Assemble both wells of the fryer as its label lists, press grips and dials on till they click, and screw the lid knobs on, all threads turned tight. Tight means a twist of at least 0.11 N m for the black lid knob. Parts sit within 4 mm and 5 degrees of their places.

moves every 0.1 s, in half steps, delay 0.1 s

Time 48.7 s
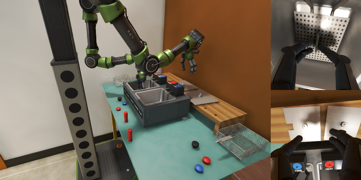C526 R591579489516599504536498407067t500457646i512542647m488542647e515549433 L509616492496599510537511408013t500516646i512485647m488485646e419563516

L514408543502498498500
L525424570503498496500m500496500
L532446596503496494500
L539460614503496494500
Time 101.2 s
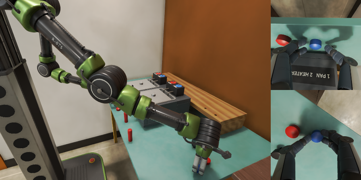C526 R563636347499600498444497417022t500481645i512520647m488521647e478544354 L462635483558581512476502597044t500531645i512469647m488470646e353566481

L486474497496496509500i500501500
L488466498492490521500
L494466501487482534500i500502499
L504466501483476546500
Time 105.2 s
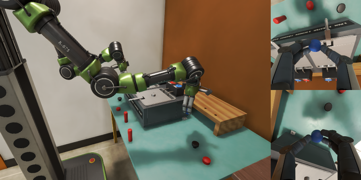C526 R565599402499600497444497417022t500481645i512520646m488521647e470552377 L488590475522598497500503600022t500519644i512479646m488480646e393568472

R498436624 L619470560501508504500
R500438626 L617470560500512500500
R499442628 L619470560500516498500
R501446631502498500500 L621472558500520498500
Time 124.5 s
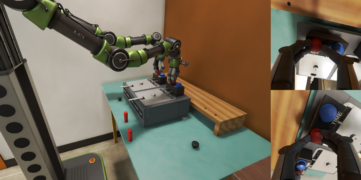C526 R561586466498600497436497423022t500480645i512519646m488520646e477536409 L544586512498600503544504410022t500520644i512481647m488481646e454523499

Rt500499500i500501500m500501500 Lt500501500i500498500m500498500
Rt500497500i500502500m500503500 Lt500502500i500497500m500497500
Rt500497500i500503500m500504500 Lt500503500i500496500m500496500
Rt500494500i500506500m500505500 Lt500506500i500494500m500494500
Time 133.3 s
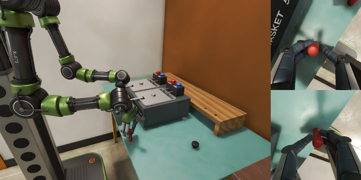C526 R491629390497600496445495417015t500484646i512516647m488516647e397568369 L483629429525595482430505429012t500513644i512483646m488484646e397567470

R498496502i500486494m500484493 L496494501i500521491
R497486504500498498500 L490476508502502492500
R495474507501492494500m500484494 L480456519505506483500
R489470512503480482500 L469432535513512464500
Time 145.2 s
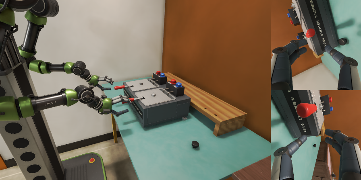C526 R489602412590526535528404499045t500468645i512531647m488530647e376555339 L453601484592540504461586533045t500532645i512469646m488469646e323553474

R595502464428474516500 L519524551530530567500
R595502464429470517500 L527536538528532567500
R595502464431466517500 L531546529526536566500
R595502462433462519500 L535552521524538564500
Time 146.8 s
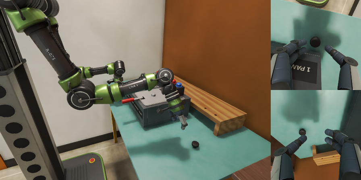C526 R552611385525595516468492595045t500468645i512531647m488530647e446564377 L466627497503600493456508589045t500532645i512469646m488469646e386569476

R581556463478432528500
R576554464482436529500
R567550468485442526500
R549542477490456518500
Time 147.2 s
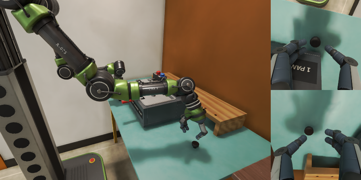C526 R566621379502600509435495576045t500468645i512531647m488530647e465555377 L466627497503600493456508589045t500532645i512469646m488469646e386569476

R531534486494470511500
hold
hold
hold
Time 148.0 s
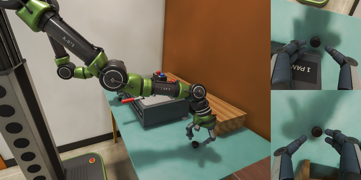C526 R572627376493600505423492563045t500468645i512531647m488530647e479545377 L466627497503600493456508589045t500532645i512469646m488469646e386569476

hold
hold
R494496499
R494494499 L496498499
hold
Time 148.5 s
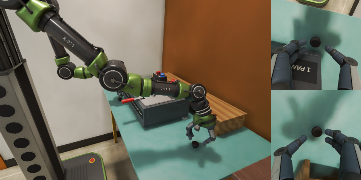C526 R571627376493600505423492563045t500468645i512531647m488530647e479545377 L466627497503600493456508589045t500532645i512469646m488469646e386569476

hold
hold
R495516503 L498516500
R493534503t500504500i500495500m500495500 L500534500t500496500i500504500m500504500
R493542503500500498500t500505500 L500542500t500495500m500505500
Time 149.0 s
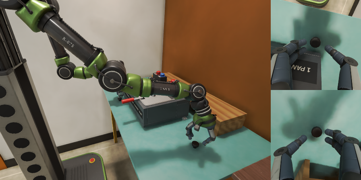C526 R571627376494600505423492563045t500468645i512531647m488530647e478545377 L466627497503600493456508589045t500532645i512469646m488469646e386569476

R496536501t500505500i500495500m500495500 L500538500t500495500i500505500
R498522502t500505500i500495500m500495500 L498524500t500495500i500504500m500505500
R496510501t500505500i500495500m500495500 Lt500495500i500504500m500504500
Rt500505500i500495500m500495500 Lt500495500i500504500m500505500
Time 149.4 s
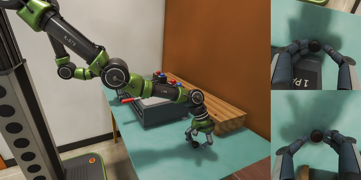C526 R571634376494600505423492563034t500474645i512525647m488525647e481543377 L466634497503600493456508589035t500526645i512474646m488474646e386569476

Rt500505500i500495500m500495500 Lt500495500i500504500m500504500
Rt500499500i500498500m500498500 Lt500495500i500504500m500504500
Rt500506498i500495498m500495498 Lt500499500i500501500m500501500
Rt500513495i500490496m500490496 Lt500493497i500505498m500505498
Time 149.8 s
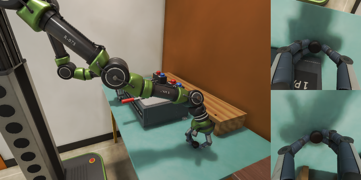C526 R571634376494600505423492563028t500476646i512521647m488521647e481543377 L466634497503600493456508589027t500521646i512477647m488478647e386569476

Rt500518493i500487495m500487495 Lt500487495i500510497m500510497
Ri500488496m500488496 Lt500483493i500513496m500513496
Lm500513496
R498490500m500488496e508486502 L498492500i500513496m500514496e502492500
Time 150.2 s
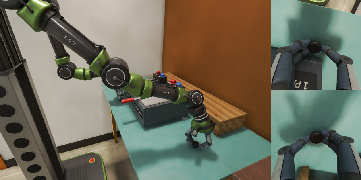C526 R571634376494600505423492563024t500479645i512520646m488520646e481543377 L466634497503600493456508589024t500520645i512478646m488479646e386569476

R498478500e508474502 L498480500e502480500
R498462500e508458502 L498464500e502464500
R496448501e504450501 L498450500e502454500
R496434501e498450502 L498438500e502448500
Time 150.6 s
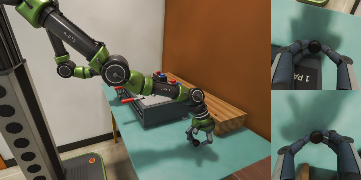C526 R571632376494600505423492563024t500479645i512520646m488520646e481540377 L466631497503600493456508589024t500519645i512478646m488479646e386566476

R496430501e496450501 L498434500e502446500
R496436499e500446500 L498438502e502446500
R496444499e504442501 L498444502e504446501
R496446499e506440501 L498448502e504446501
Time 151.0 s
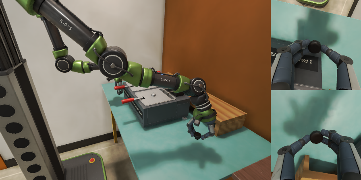C526 R571619376494600505423492564024t500479645i512520646m488520646e480532377 L466619497503600493456508589024t500519645i512478646m488479646e386557476

R496442499e506442501 L498446500e504446501
R496444499e506440501 L498444500e504446501
R496444501e506442501 L498444500e502446500
R496444501e506442501 L498446500e504446501
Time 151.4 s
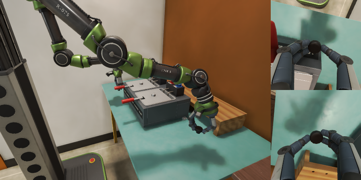C526 R571611376494600505423492563024t500479645i512520646m488520646e480523377 L466611497503600493456508589024t500519645i512478646m488479646e386548476

R498442502e506440501 L498446500e504446501
R496444499e506440501 L498446502e504446501
R498448500e510436502 L498450502e504446501
R496458499e516432503 L498458502e504446501
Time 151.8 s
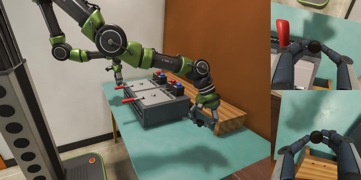C526 R571601376494600505423492563024t500479645i512520646m488520646e480513377 L466601497503600493456508589024t500519645i512478646m488479646e386538476

R496470499e514448503 L498472500e504462501
Re510472502
hold
hold
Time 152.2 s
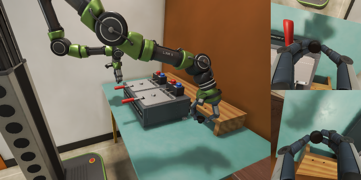C526 R571597376494600505423492563024t500479645i512520646m488520646e481505377 L466597497503600493456508589024t500519645i512478646m488479646e386531476

R486492520500506500500 L508496500500488500500
R471488543500514500500 L519492498500474498500
R452484570500522500500 L534488494502460490500
R438482590500528500500 L544486494503454482500
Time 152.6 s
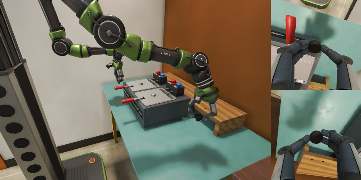C526 R568596380494600505426492567024t500479645i512520646m488520646e479507378 L468596497504600494448508585024t500519645i512478646m488479646e388531476

R429480600500530500500 L546486493505448474500
R426480606500532500500 L544486492502444470500
R426480608500534500500 L540488494498440467500
R426480608500534500500 L536488493492436466500
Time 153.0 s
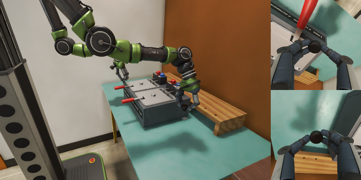C526 R558593395496600506438493578024t500479645i512520646m488520646e468514385 L476594496518598499428514568024t500519645i512478646m488479646e392530476

R428480608500534502500 L534490494488432469500
R428480608502532502500 L529490496483428472500
R428482608502532502500 L527492495478428475500
R426484608502534502500 L527492495476428479500
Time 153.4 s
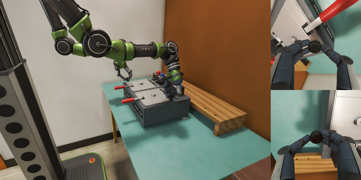C526 R546590414497600507455493589024t500479645i512520646m488520646e462517392 L483592495536593504412532535024t500519645i512478646m488479646e392530476

R428484608500534500500 L527490495474428485500
R429486604500532500500 L529490496471428490500t500486495i500514496m500514495
R437490594502528502500 L529490496470430496500
R446494579502524502500 L529490496469430502500
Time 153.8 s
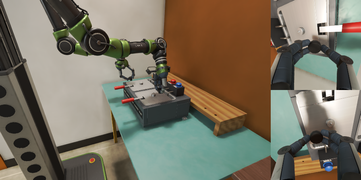C526 R533587435499600507475493597024t500479645i512520646m488520646e458516399 L489591494542590508411543484024t500520645i512478646m488479646e395530477

R463504554502518502500 L529490496470428506500
R477514532 L532490494471428511500
R489514512 L534488494474432517500
L538486493479436524500
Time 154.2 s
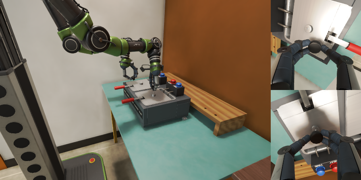C526 R527588444499600508485492599024t500479645i512520646m488520646e458515405 L494590493536593509424535446024t500520645i512478646m488479646e402528480

L542486494482440529500
L544486492486446530500
L542488494490456529500
L540488494495464526500
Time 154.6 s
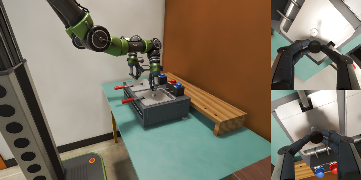C526 R527589445499600508485492599024t500479645i512520646m488520646e458514405 L501588492516598508448515416024t500520645i512478646m488479646e416523483

R496498497 L538488493496464520500
L534492494498462512500
L524504494499468504500
L511516496502478500500
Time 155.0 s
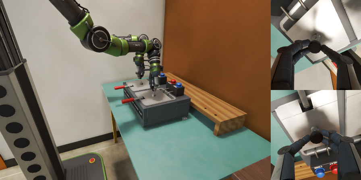C526 R527589445498600508485492599024t500479645i512520646m488520646e458514405 L508587491502600507466508406024t500520645i512478646m488479646e428516485

L503516496500488498500
hold
L498502500
hold
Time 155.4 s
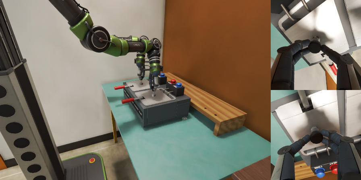C526 R526589445498600508485492599024t500479645i512520646m488520646e458515405 L509589491502600508474508404024t500520645i512478646m488479646e429515486

hold
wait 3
R498500498 L498498498
hold
hold
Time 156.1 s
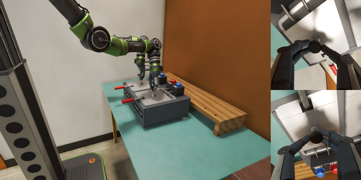C526 R526590445498600508485492599024t500479645i512520646m488520646e458514405 L509589491502600508473508404024t500520645i512478646m488479646e429515486

hold
R498500498500502498500 L496500499502500500500
R496504497 L494502499
R496508497 L494506497
R496510499 L496510497
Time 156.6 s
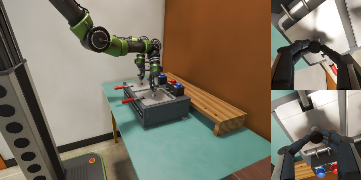C526 R527590444499600508486492599024t500479645i512520646m488520646e458515405 L509590491502600509473509404024t500520645i512478646m488479646e429515486

R498512500 L498512498
R498512500 L498512500
R498510498 L498510500
R498508498 L498508500
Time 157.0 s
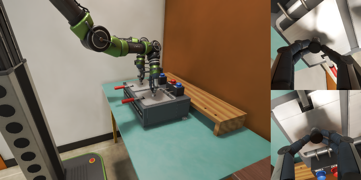C526 R526593444499600508486492599024t500479645i512520646m488520646e458514405 L509592491502600509473509404024t500520645i512478646m488479646e429515485

hold
hold
hold
hold
R498498500500524500500t500519493i500485494m500485494 L496498499500524500500t500483494i500516494m500516494
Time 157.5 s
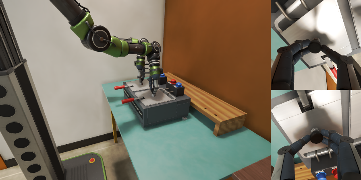C526 R527593444499600508486492599024t500479644i512520646m488520646e458514405 L509593491502600509473509404024t500520645i512478646m488479646e430515486

R496498499500552500500i500484494m500484494 L496498499500552500500t500482494i500517494m500517494
R496498499500590500500 L496498501500592500500t500482493
R496498499502618500500 L496498501500620500500
R496498499500636500500 L495498503500640500500
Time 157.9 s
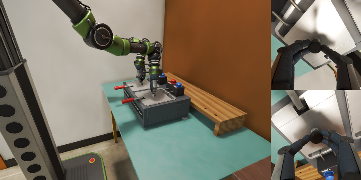C526 R526594445502600508512492599024t500479645i512520646m488520646e462511407 L509593491505600508450509414023t500520645i512479646m488480646e433512486

R496498499500642500500 L495498503500646500500
R496498499500644500500 L495498503500648502500
R496498499500646500500 L495498503502648500500
R496498499502646500500 L498498502502648500500
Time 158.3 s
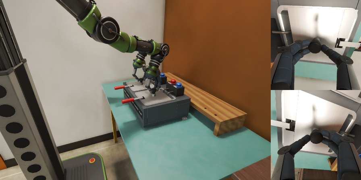C526 R526594445508600504580491559024t500479644i512520646m488520646e468507407 L509593492509600501402509481023t500520645i512479646m488480646e439508483

R498498500502646500500 L498498502502648500500
R498500500502646500500 L500498502502648500500
R498498500502646500500 L500498502502648500500
R498498500502646500500 L500498502500648500500
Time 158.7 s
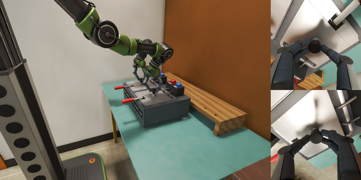C526 R526594445509600497597491477024t500479644i512520646m488520646e467511401 L509593492507600494423509563023t500520645i512479646m488480646e435511479

R498500500502644500500 L500498500500648500500
R500500500500644500500 L502498500500648498500
R500498500500646498500 L502498498500648498500
R500500500500646498500 L502498498500648498500
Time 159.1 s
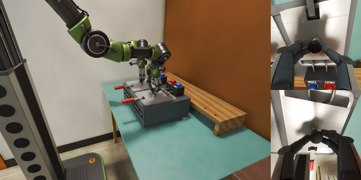C526 R527594445503600492545492411024t500479644i512520646m488520646e458518394 L509593492499600490500510600023t500520645i512479646m488480646e425519476

R500500498500646498500 L500498498500646498500
R500500498500640498500 L501498496500642498500
R500500498500632498500t500517494i500486495m500487495 L501498496498634498500t500484495i500514495m500514495
R500498500501594496500t500507498i500494498m500494498 L500498498499596496500t500493498i500506498m500506498
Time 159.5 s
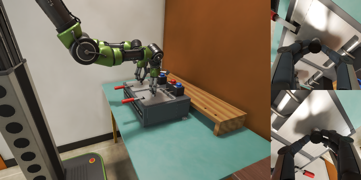C526 R527594445495600492461491408024t500479644i512520646m488520646e448524390 L510593492492600495576510564023t500520645i512479646m488480646e415523477

R500498500499546496500t500499500i500501500m500501500 L500498500499546496500t500501500i500499500m500499500
R500498500498496498500t500498500i500502500m500502500 L500498500500496498500t500502500i500498500m500498500
R500500500498464498500t500497500i500503500m500503500 L498498500500464500500t500503500i500497500m500497500
R498500500498428500500t500496500i500503500m500503500 L498498502500430502500t500504500i500497500m500497500
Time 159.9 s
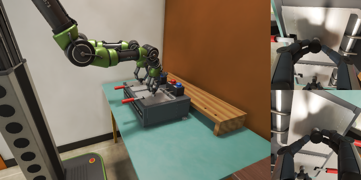C526 R527594445493600495430492429028t500477645i512522646m488522646e445525390 L510593492492600498595508531027t500522645i512477646m488478646e412525478

R496498499498398500500t500495500i500506500m500506500 L496498501498398502500t500507500i500494500m500495500
R496496499498374500500i500505500 L496498501500374502500i500496500
R496496501500364500500 L496498501500364500500i500498500
R496496501500362500500t500498501 L495498503502360500500
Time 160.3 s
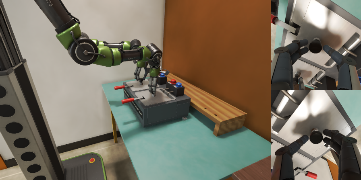C526 R527594445496600491466490407036t500473645i512526646m488526646e449523391 L510593492493599493574510567037t500527645i512473646m488474646e416523477

R496496501500362500500 L496498501502360500500m500499500
R496496499500362500500 L496496501500360500500
R496496499500362500500 L494496499500362500500
R494496499500362500500 L494496499500362500500
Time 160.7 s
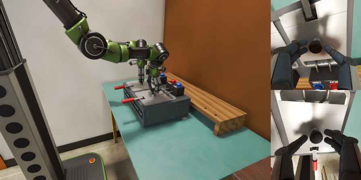C526 R526594445506599491554489417041t500470646i512528646m488528646e458518394 L509593492501599490490510599041t500529645i512472646m488472646e425518477

R494496497500362500500 L494498499500362500500
R494496497500362500500 L494498499500362500500
R496496497500362500500 L494498499500362502500
R496496497498362500500 L494496499500362502500
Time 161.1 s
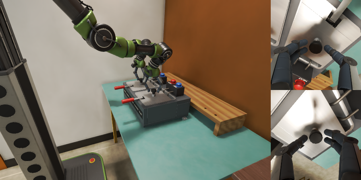C526 R526593445511599498598489483041t500470646i512529646m488528646e465512400 L509593492509599494421511560041t500529645i512472646m488472646e434512479

R496498497498362502500 L496496497500362502500
R499498496498362502500 L496496497500360500500
R499498496498362502500 L499496496500360500500
R501496496500362500500 L496498497498362500500
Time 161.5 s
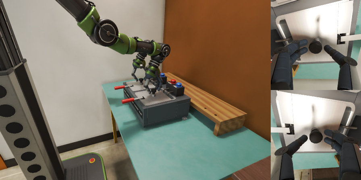C526 R526594444509599507579489561041t500470646i512529646m488528646e467509405 L509593491511599502402511482041t500529645i512472646m488472646e438508483

R498496498500362500500 L499498496498362500500
R498498498500362500500 L496498497498362500500
R500498498498360498500 L499498496500360500500
R500498498498360498500 L498498498500360500500
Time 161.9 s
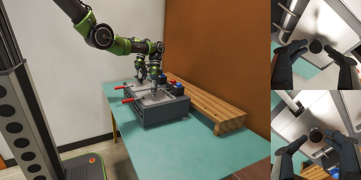C526 R527593444501599511509489599041t500470646i512529646m488528646e461513405 L509593491506599509447511416041t500529645i512472646m488472646e433512485

R500498498498362498500 L500498498498362500500
R500498500498362500500 L500498498498362498500
R500498500500362500500 L500498498498362498500
R498498502500362500500 L500498500500362500500
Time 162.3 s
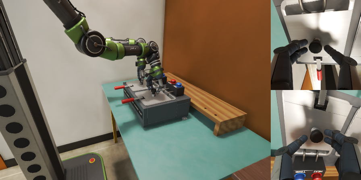C526 R527593445492599508433489573041t500470646i512529646m488528646e452519400 L509593491497599510527511404041t500529645i512472646m488472646e423519484

R498498502500362498500t500503500i500498500m500498500 L502498500500362500500t500498500i500502500m500502500
R500498502500364498500t500505500i500495500m500495500 L502498500500364498500t500495500i500505500m500505500
R500498500502368498500t500505500 L500498500500366498500
R502498500503400496500t500505500i500496500m500496500 L500498500501398496500t500496500i500504500m500505500
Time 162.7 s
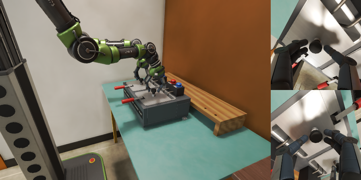C526 R527593445488599501401488510039t500471646i512528646m488527646e447523394 L510593492490599506584512446039t500529645i512473646m488472646e415523481

R500498498503442496500t500505500i500496500m500496500 L500498500500442498500t500496500i500504500m500505500
R500500498500478498500t500505500i500496500m500496500 Lt500496500i500504500m500505500
Rt500501499i500496500m500496500 Lt500496500i500504500m500505500
Ri500495500m500501500 Lt500499500i500501500m500502500
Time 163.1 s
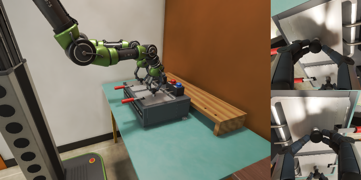C526 R527593445491599496410490457028t500477646i512522646m488522646e445524392 L510593492490599500599510498028t500523645i512478646m488478647e413524480

Rt500507498i500496499m500496499 Lt500491497i500507498m500507498
R498498500500516500500t500516495i500491497m500490497 L498500498500516500500t500483493i500513496m500513495
R498498498500540500500t500520493i500488496m500486496 L498500498500540500500t500479491i500516494m500517493
R496498497500574500500t500515494i500490496m500489496 L496498497500574500500m500516494
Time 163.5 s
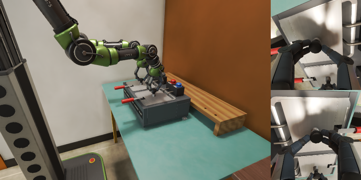C526 R527593445490599496410489457026t500478645i512521647m488521646e446524392 L510593492489599501599511498025t500522645i512479646m488479647e413524480

R494498497500606500500t500515495i500489496m500488496 L494498497500606500500i500516494m500517494
R494498497500626500500i500488496 L494498497500626500500
R496498497500636500500t500516494i500487496m500486496 L496498497498636500500
R498498498498638498500t500518493i500485495m500485495 L496498497498638500500
